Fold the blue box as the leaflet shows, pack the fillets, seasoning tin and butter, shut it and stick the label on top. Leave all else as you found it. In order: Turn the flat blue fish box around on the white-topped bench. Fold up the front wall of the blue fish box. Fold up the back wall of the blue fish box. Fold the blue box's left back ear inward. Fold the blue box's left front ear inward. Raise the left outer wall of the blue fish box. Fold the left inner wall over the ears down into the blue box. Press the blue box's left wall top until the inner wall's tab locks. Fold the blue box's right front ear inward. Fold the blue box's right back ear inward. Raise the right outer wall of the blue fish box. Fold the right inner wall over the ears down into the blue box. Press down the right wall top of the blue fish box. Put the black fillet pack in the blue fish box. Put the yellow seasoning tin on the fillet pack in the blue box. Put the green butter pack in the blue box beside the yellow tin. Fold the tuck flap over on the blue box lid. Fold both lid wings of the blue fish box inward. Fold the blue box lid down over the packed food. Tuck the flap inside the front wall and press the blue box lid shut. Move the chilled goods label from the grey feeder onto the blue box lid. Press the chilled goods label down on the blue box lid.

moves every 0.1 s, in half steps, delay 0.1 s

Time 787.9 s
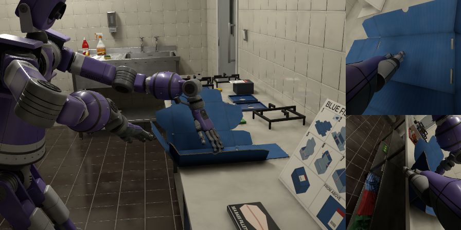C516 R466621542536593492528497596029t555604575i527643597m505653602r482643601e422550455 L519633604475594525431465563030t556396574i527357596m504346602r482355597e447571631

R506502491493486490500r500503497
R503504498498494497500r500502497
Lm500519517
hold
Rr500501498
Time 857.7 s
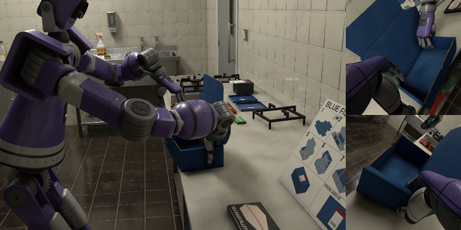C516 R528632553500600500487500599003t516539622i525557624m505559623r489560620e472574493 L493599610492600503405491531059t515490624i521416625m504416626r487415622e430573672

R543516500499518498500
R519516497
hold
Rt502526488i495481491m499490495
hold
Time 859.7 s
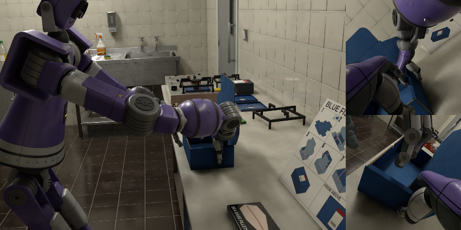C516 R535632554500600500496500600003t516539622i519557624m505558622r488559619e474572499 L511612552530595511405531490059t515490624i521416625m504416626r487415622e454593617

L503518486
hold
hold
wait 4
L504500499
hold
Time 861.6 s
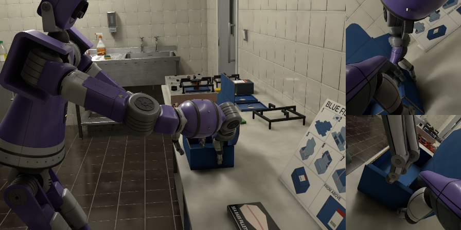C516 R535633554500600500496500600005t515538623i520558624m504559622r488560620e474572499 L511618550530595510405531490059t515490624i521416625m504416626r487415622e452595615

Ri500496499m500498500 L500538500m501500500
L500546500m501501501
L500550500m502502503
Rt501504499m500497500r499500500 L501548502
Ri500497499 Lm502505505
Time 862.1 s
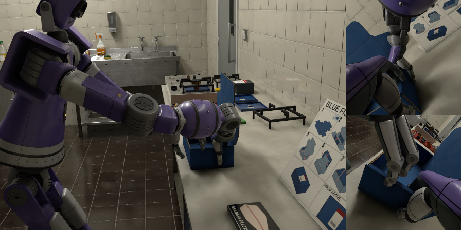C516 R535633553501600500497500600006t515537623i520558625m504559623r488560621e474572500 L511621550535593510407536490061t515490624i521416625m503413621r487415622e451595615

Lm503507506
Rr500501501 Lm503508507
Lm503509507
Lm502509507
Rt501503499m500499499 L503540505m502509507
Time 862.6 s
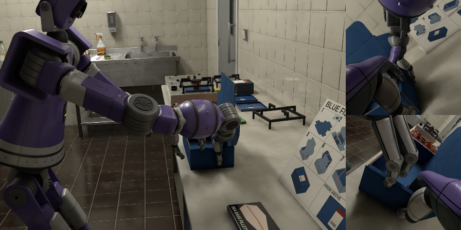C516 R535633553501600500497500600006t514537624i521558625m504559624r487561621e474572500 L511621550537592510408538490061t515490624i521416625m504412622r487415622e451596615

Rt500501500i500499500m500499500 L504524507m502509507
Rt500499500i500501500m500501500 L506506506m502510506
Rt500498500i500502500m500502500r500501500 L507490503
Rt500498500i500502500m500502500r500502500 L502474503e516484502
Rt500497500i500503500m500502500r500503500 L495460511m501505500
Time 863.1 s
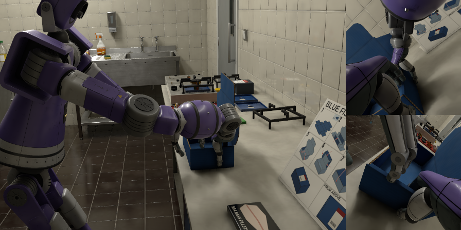C516 R535634553500600500497500600009t514536624i521559625m504560624r487562622e474573499 L511618550533594511407535490058t515490624i521416625m505418629r487415622e452595615

Rt500493500i500506500m500506500r500507500 L487452523m499497497
Rt501487500i500512500m500512501r500511500 L477460542m498494496
Rt501485500i500513500m500513501r500511500 L473470557
L469480561m499496498
L467482563e487496559
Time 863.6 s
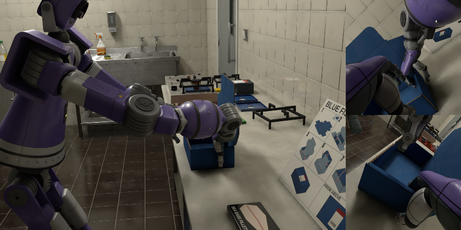C516 R535634553500600500497500600032t515524624i521571625m504571625r487573622e474572499 L507608558530595510406531490059t515490624i521416625m504418626r487415622e453593622

L465480564
Rr500501500 L467480563
L467480565
Rt500500501 L471484558
L483490535
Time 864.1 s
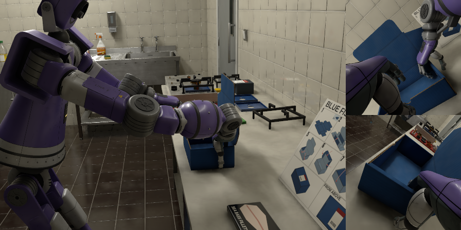C516 R535634553500600500497500600042t515518624i521575625m504575625r487576622e474572499 L499603574530595510405531490060t515490624i521416625m504416625r487415622e448592637

L493498512
hold
hold
hold
hold
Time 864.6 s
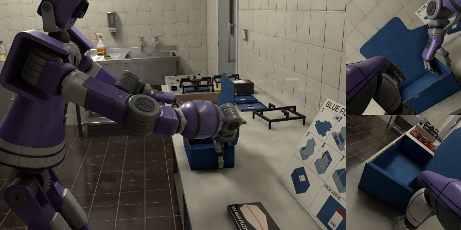C516 R535634553500600500497500600042t515518625i521575625m504575625r487576622e474572499 L496601579530595510405531490060t515490624i521416625m504416625r487415622e446592641

hold
R497504499 L499502498
hold
R500502500
hold
Rt500499500i500501501
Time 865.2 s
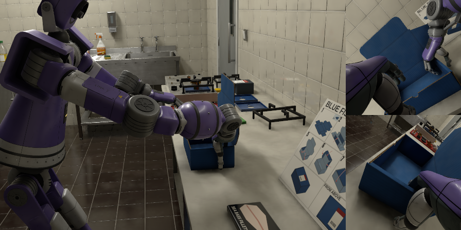C516 R535634553500600500497500600042t515518625i521575625m504575625r487576622e474573499 L496601579530595510405531490060t515490624i521416625m504416625r487415622e446592641

R500480500t500494500i500507501m500506501r500506500
R499446498i500506500m500506500
R500420500e509466470
R498418501
R500418500
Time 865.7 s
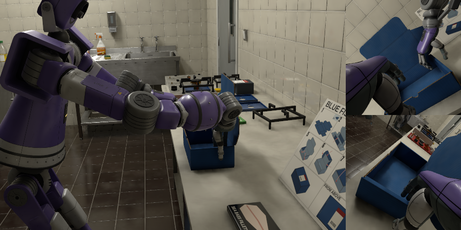C516 R535622553501600500497500600053t515513625i521581625m504581625r487582622e475569495 L496601579530595510405531490060t515490624i521416625m504416625r487415622e446592641

R500416500501500502500
R500436500
R499472498
hold
hold
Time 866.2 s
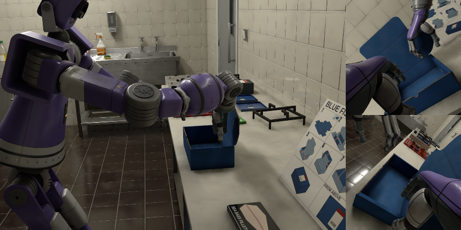C516 R535608553500600500497500600054t515513625i521581625m504581625r487582622e477562492 L496601579530595510405531490060t515490624i521416625m504416625r487415622e446592641

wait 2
Rt500499500i500501500
Rt500492500i500510499m500504500r500501500
Rt500476498i500526495m500518498r500511499
Rt500462490i500537488m500535491r500523497
Rt499461484i500535485m500542485r500535491
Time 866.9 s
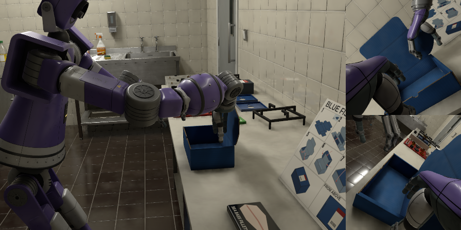C516 R535608553500600500497500600081t515498624i521598623m504592624r487588621e477562492 L496601579530595510405531490060t515490624i521416625m504416625r487415622e446592641

Rt500473483i500524486m500529487r501534487
Ri500513492m500516491
Rm500507495r500512493
Rr500507494
R498500494500504500500t501503503i500497503m501497503r500497503
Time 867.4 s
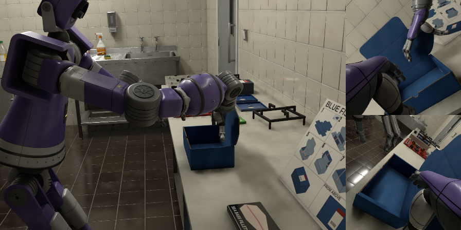C516 R535608553500600500497500600096t515464606i521630607m503629609r488627608e477562492 L496601579530595510405531490060t515490624i521416625m504416625r487415622e446592641

R490496466500516500500t500509508i500491508m501490509r500494505
R480494437500530500500t500511509i500487510m500488510r500489509
R474492421500536500500t500510508i500493505m500494504r500495504
R473492419500536500500t500505504i500496502m500497501r500495503e450496406
R474490421500536500500t500501500i500495502m500498500e447490413
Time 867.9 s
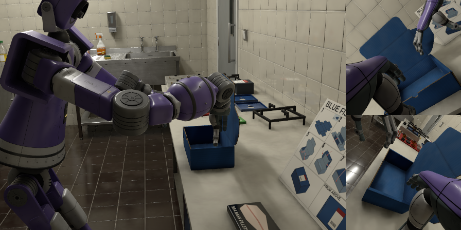C516 R531606540500600500518500598096t515475616i521619616m504620617r488619614e470564478 L496601579530595510405531490060t515490624i521416625m504416625r487415622e446592641

R477492422501536502500t500494496i500498502m500498502e445488421
R477494422501538502500t500499499m500498502
R480494420500538500500t500504502i501500500m500500501
R484494422500536500500t501515507i500492503m500496501
R490496420500536500500t500501501i501500500m500499501
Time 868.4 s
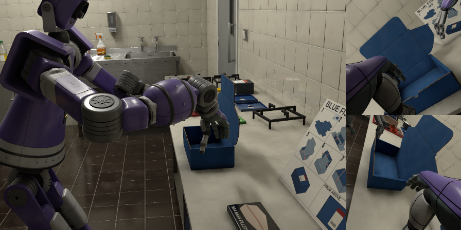C516 R525604520501600500550500587096t515477616i521616618m504618619r488617615e456561458 L496601579530595510405531490060t515490624i521416625m504416625r487415622e446592641

R498502425501536502500t500501500i500499500
R505504425500536500500t500494498i500504498
R511506423500536500500m500501500
R516508422500536500500
R524512424500538500500
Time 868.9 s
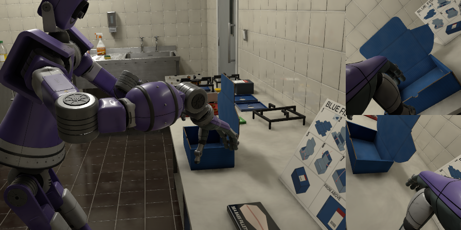C516 R526605500500600500575500567096t515477618i521616618m504617619r488617615e444557448 L496601579530595510405531490060t515490624i521416625m504416625r487415622e446592641

R531514424500538500500
R533516427500536500500
R535514426499536498500
R535514426499536498500e503496501
R537516425500538500500
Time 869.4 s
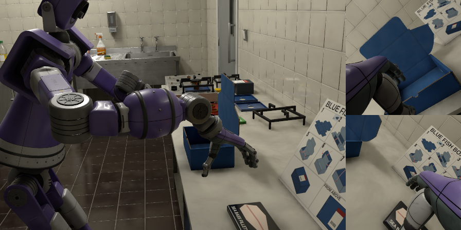C516 R534609480501600500592499538096t515477617i521616618m504617619r488617615e441557446 L496601579530595510405531490060t515490624i521416625m504416625r487415622e446592641

R538516427500538500500
R533516435499534498500
R520508461499520498500
hold
hold
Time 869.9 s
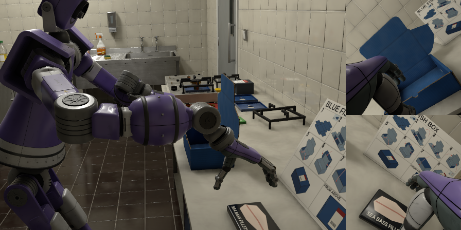C516 R541612465501600501599499513096t515477617i521616618m504617619r488617615e444557448 L496601579530595510405531490060t515490624i521416625m504416625r487415622e446592641

hold
hold
R515532490
R526564481
R527580480498502501500
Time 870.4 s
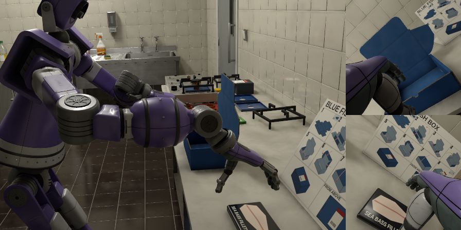C516 R543616464501600500599499513096t515477617i521616618m504617619r488617615e444558449 L496601579530595510405531490060t515490624i521416625m504416625r487415622e446592641

R522572483
R512560492
R503550498
R502546499
R500542500
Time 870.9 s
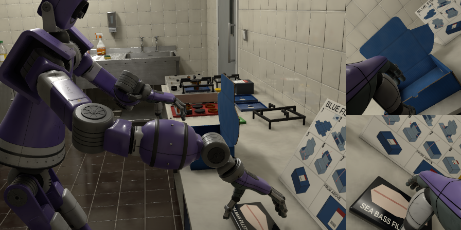C516 R546632461501600500599499512096t515477617i521616618m504617619r488617615e450566456 L496601579530595510405531490060t515490624i521416625m504416625r487415622e446592641

R500528500
hold
R500500500
Rt500503501i500499501m500496502r500498502
Rt500506503i500497503m500494504r500496503
Ri500496503
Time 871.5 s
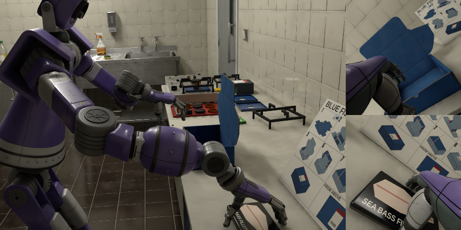C516 R546637461501600500599499512096t515477617i521616618m504617620r488617615e451569458 L496601579530595510405531490060t515490624i521416625m504416625r487415622e446592641

Ri500495503m500494503r500495503
Ri500493504m500494503r500495503
Rt500503501i500494503m500494502r500495503
Rt500504502i500494503m500495501r500495502
Rt500504502i500498501m500495500r500495501
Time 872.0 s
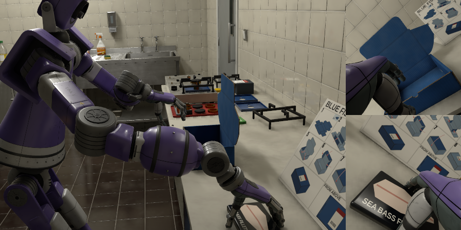C516 R546637461501600500599499512096t515483621i521609623m504607625r488610620e451569458 L496601579530595510405531490060t515490624i521416625m504416625r487415622e446592641

Rt500503502m500495500r500495501
Rt500503501m500495500r500495501
Rt500504501m500499500r499494500
Ri500496501m500499500
Rt500508502i500493502m500497500r500499500
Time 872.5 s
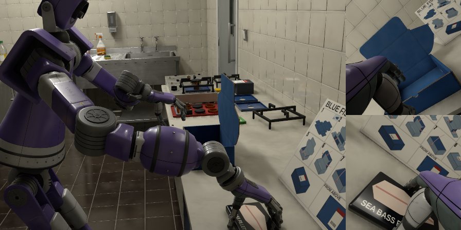C516 R546637461501600500599499512096t515487623i521607624m504602625r488602622e451569458 L496601579530595510405531490060t515490624i521416625m504416625r487415622e446592641

Rt500514504i500491503m500495501r500497501
Rt500515504i500494502m500495501r501496501
Rt499520504i500489502m500490500r500497501
Rt499520504m500490500
hold
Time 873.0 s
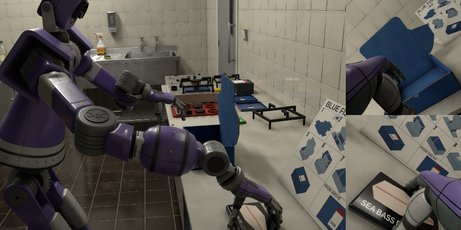C516 R546636461501600500599499512096t515488623i521605624m504601625r488601622e451569457 L496601579530595510405531490060t515490624i521416625m504416625r487415622e446592641

Rm500493500r500499500
R497500499
R498482501
R500460500
R502432499i500492502e494466480
R500420500m500492500r500499500e493460478
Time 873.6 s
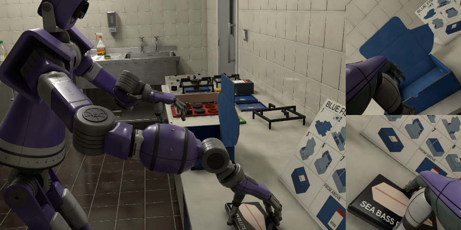C516 R546633461501600500599499512096t515488623i521600626m504600625r487600622e450567456 L496602579530595510405531490060t515490624i521416625m504416625r487415622e446592641

R500418500t501508501i500499499r500499500e494462480
R497424507i500500499m500498500 L499500503
R489448524t500491497i500509497m500495500r500496500 L499498510500502500500
R491476523m500495500 Le500490514
Rt500492498m500495500r500496500
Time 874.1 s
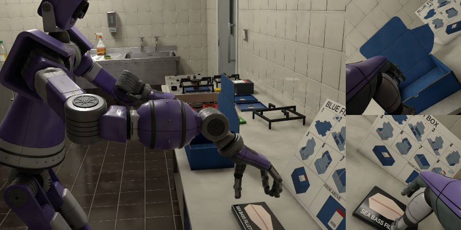C516 R545614463501600499599499512067t515507627i521588628m504591625r488598622e448559451 L496601580530595510405531491060t515490624i521416625m504416625r487415622e446592642

Rt500501499m500495500r500496500
Rt500504500m500495500r500496500
R500498500t500504500m500495500r500496500
Rt500505500i501509498m500495500r500496500
Rm500495500r500496500
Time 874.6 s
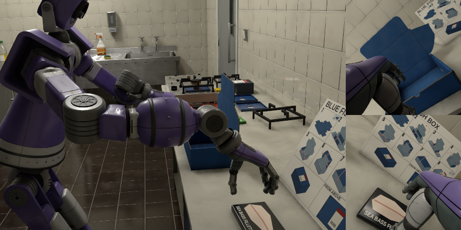C516 R545614465501600499599499512071t515503624i520595627m504583625r488592622e447558451 L496601580530595510405531491060t515490624i521416625m504416625r487415622e446591643

Rt500504500m500495500r500496500
Rt500504500i500504499m500495500r500495500
Rt500504500m500495500r500495500
Rt500504500m500495500r500495500
Rt500504500m500495500r500495500
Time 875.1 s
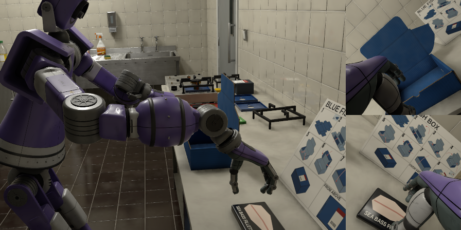C516 R545613465501600499599499512065t515509624i521603625m504575625r488585622e447558451 L496601580530595510405531491060t515490624i521416625m504416625r487415622e446591643

Rt500504500m500495500r500495500
Rt500504500m500495500r500495500
Rt500504500m500495500r500495500
Rm500495500r500495500
Rt500503500m500495500r500495500
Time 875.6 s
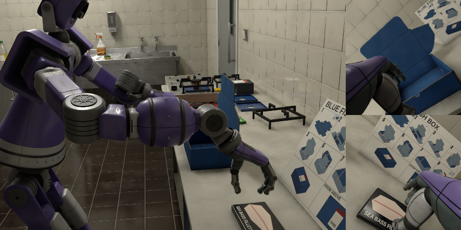C516 R545613465501600499599499512056t515514624i521604625m504568625r488578622e447558451 L496601580530595510405531491060t515490624i521416625m504416625r487415622e446591643

Rt500503500m500495500r500495500
Rt500503500m500495500r500494500
Rt500504500m500495500r500494500
Rm500495500r500494500
Rt500504500m500495500r500494500
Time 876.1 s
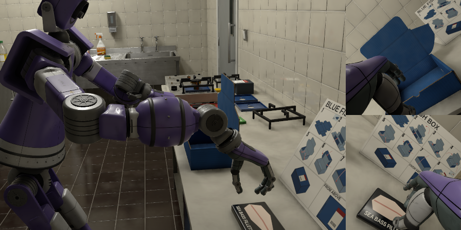C516 R545613465501600499599499512048t515519625i521604625m504560625r488569622e447558451 L496601580530595510405531491060t515490624i521416625m504416625r487415622e446591643

Rt500504500m500495500r500494500
Rt500504500m500495500r500494500
Rt500504500m500495500r500494500
Rt500504500r500494500
Rt500504500r500494500
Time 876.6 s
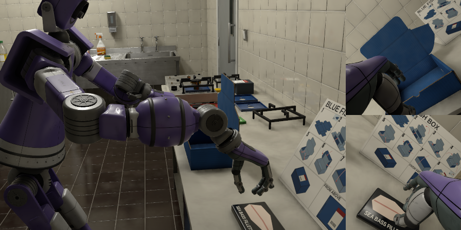C516 R545613465501600499599499512039t515524625i521604625m504553626r488560622e447558451 L496601580530595510405531491060t515490624i521416625m504416625r487415622e446591643

Rt500504500r500494500
Rt500505500r500494500
Rt499505500
Rt499504500
Rt500505500
